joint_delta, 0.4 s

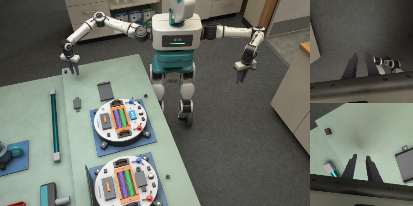R joints 67 117 -87 74 -75 77 -26, 128 -746 96, 0 0 -100, 33 95 1, 30. L joints 112 78 -96 110 100 -103 52, 382 399 208, 0 0 -100, 32 -95 0, 25. Torso joints 363. Base. Camera 1573 -201 1440, -64 2 -77, 4 100 -1

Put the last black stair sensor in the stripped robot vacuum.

R546433401230556506157500 L500500500500500500500500 B500500500
